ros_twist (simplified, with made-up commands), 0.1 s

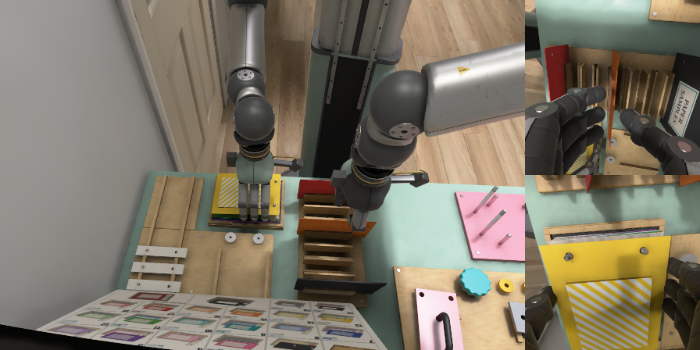R 349 -148 48, 4 0 -100, 98 21 4, 106, tips 0 -65 145, 23 59 147, 0 59 147, -23 59 147. L 408 56 165, -12 -3 -99, 97 20 -12, 14, tips 0 17 145, 23 -15 147, 0 -15 147, -23 -15 146. Base. Camera 793 0 783, -55 -17 -82, -26 96 -2

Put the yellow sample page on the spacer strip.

right_twist: {linear: {x: -0.001, y: 0.006, z: -0.012}, angular: {x: 0.00, y: 0.00, z: 0.00}}
right_gripper: {position: 0.091}
right_thumb: {thumb_x: 0.000, thumb_y: 0.000, thumb_z: 0.000}
right_index: {index_x: 0.000, index_y: 0.000, index_z: 0.000}
right_middle: {middle_x: 0.000, middle_y: 0.000, middle_z: 0.000}
right_ring: {ring_x: 0.000, ring_y: 0.000, ring_z: 0.000}
left_twist: {linear: {x: 0.000, y: 0.000, z: 0.000}, angular: {x: 0.00, y: 0.00, z: 0.00}}
left_gripper: {position: 0.015}
left_thumb: {thumb_x: 0.000, thumb_y: 0.000, thumb_z: 0.000}
left_index: {index_x: 0.000, index_y: 0.000, index_z: 0.000}
left_middle: {middle_x: 0.000, middle_y: 0.000, middle_z: 0.000}
left_ring: {ring_x: 0.000, ring_y: 0.000, ring_z: 0.000}
cmd_vel: {linear: {x: 0.000, y: 0.000}, angular: {z: 0.00}}
